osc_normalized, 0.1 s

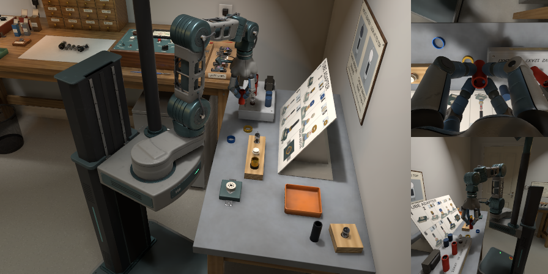R 156 456 154, 0 1 -100, 38 93 1, 20, tips 0 -19 156, 19 0 156, 0 19 156, -19 0 156. Base. Camera 738 -708 942, -43 66 -61, 84 54 -1

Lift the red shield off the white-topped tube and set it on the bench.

[-0.009, -0.084, -0.100, 0.000, 0.000, 0.000, 0.94, 0.000, 0.000, 0.000, 0.000, 0.000, 0.000, 0.000, 0.000, 0.000, 0.000, 0.000, 0.000, 0.000, 0.000, 0.000]
